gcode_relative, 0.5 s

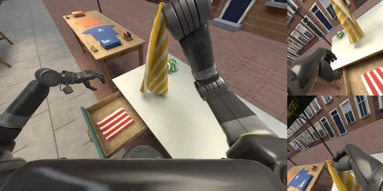R 524 -82 1351, 84 42 -35, 50 -85 17, 0, tips 14 37 125, 21 51 126, 4 51 128, -13 47 121, -28 49 109. L 452 270 1014, 19 -18 -96, -69 67 -26, 46, tips 15 -16 124, 21 -77 125, 4 -77 125, -13 -78 122, -28 -80 109. Base. Head 0 54. Camera 67 1 1447, 58 0 -81, 0 -100 0

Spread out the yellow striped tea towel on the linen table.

T1 G91 G1 X-14.1 Y3.4 Z52.7 A11.4 B-2.2 C-8.7 S0.0
T1 M100 (thumb) 0.5 4.3 -2.1
T1 M100 (index) 0.5 -3.5 -0.9
T1 M100 (middle) -0.4 -1.6 -0.7
T2 G91 G1 X-0.1 Y0.6 Z-0.2 A0.0 B0.0 C0.0 S46.0
